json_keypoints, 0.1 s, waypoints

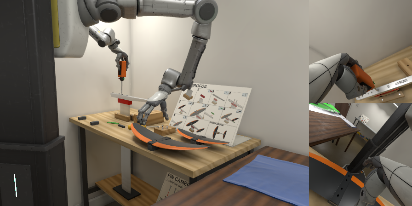R 241 -406 113, -2 2 -100, -77 64 3, 104, tips 6 -29 124, 25 130 123, 6 131 123, -11 131 119. L 741 -106 342, -3 1 -100, -87 49 3, 36, tips 14 -25 134, 26 -76 135, 7 -77 136, -12 -68 131. Base. Camera -829 -554 391, 97 14 -17, 15 -99 0
{"right": {"points": [243.5, -408.5, 233.0, 288.0, -445.4, 111.1, 193.2, -366.1, 115.1], "thumb": [6.5, -29.2, 123.7], "index": [24.6, 130.1, 123.3], "middle": [6.4, 130.7, 123.0], "ring": [-11.2, 131.4, 119.3]}, "left": {"points": [744.6, -106.9, 461.6, 717.1, -91.7, 342.5, 765.6, -119.3, 340.8], "thumb": [14.3, -24.6, 133.6], "index": [25.9, -76.0, 135.5], "middle": [7.2, -77.1, 135.8], "ring": [-11.6, -67.8, 131.1]}, "base": [0.0, 0.0, 0.000]}

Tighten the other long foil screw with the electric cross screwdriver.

{"right": {"points": [244.0, -408.6, 232.4, 288.4, -445.8, 110.5, 194.0, -365.9, 114.5], "thumb": [6.5, -30.0, 123.4], "index": [24.7, 131.1, 122.5], "middle": [6.3, 131.1, 123.5], "ring": [-11.3, 131.2, 119.6]}, "left": {"points": [746.1, -106.9, 453.4, 724.6, -95.8, 334.0, 760.4, -116.1, 332.8], "thumb": [18.0, -60.8, 121.1], "index": [23.3, -54.9, 129.2], "middle": [6.3, -61.8, 130.6], "ring": [-11.6, -66.7, 131.2]}, "base": [-0.1, 0.1, 0.000]}
